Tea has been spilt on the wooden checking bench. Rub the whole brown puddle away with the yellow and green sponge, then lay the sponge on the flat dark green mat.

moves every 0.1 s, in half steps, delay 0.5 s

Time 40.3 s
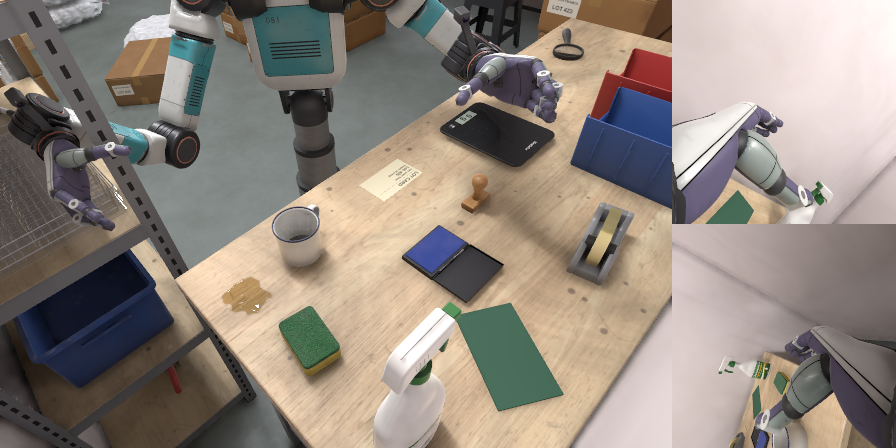C546 R407603374597501477479541411093t515490622i521603619m504605623r487605619l472601598e391649463 L553583384454495411413523544093t515510622i521397619m504395623r487394619l472398598e585635499

hold
L490508493506498492500t500499500i500501500r500503500l500501501
L477522481516498482500t500492501i500504501m500502500
L467532471520498475500t500499500i500501500r500501500
L463534469523500472500t500495501i500502501r500501500
L462534470522502469500t500488502i500505502m500504501r500499500
L462532470522504469500t500501499i500500501m500501500r500501500e524450456
L461530472521508471500
L461528472519510470500t500508498
L460528474519512470500
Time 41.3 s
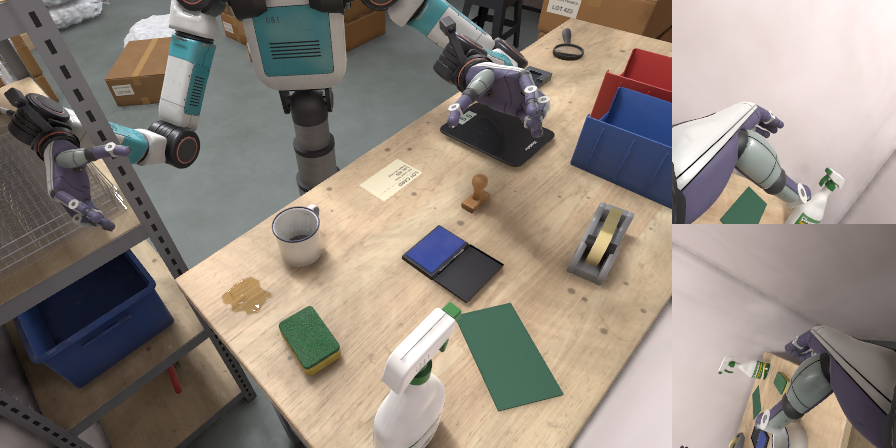C546 R407603374597501477479541411093t515490622i521603619m504605623r487605619l472601598e391649463 L547590379456515411417531546093t515506622i521399620m504397623r487397619l472400599e589628492

L460524474518512468500r500499500
L459524475517514470500
L457524477515516472500
L459522478514516470500
L459520478512518469500
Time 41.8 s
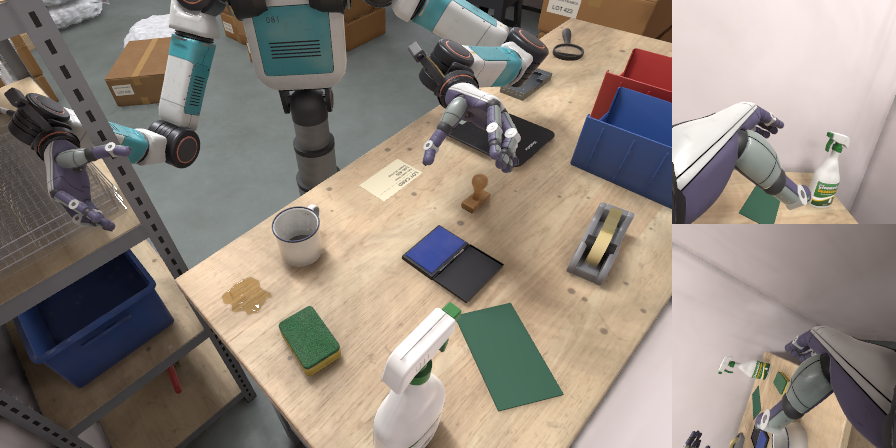C546 R407603374597501477479541411093t515490622i521603619m504605623r487605619l472601598e391649463 L537599371459541419430542557093t515506622i521399620m504398623r488398619l472400599e592619482

L459520478510520468500
L461520479509520470500
L460520481507520470500
L458520483502520470500
L460520484498520472500
